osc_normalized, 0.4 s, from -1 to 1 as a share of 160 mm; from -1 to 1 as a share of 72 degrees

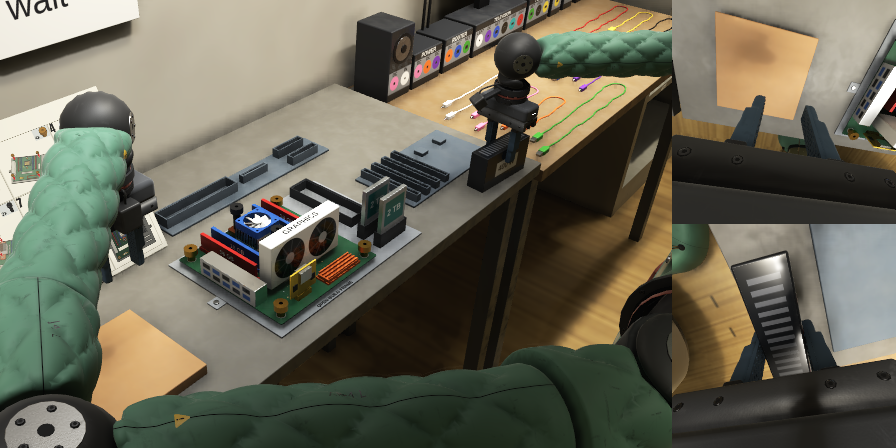R 577 -485 61, 0 0 -100, 99 -15 0, 40. L 758 334 175, 0 0 -100, -6 -100 0, 42. Camera 50 830 823, 47 -67 -57, -80 -60 3

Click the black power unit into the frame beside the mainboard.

[0.004, 0.008, 0.041, 0.002, 0.003, 0.004, 0.45, 0.000, 0.000, 0.000, 0.000, 0.000, 0.000, 0.23]
